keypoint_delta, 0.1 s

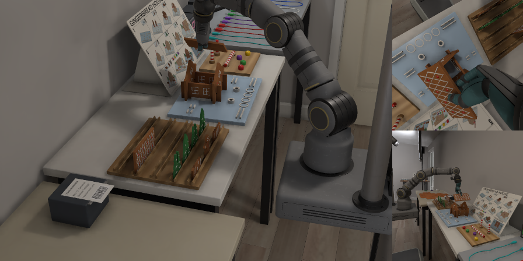R 15 697 1757, 3 66 75, -21 74 -64, 3, tips 13 30 104, 18 45 105, 4 45 105. Base. Camera 1734, -1 51 86, 100 2 0

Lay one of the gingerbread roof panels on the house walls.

R510533513493499501497493507t501507498i499495498m500497499 B500500500
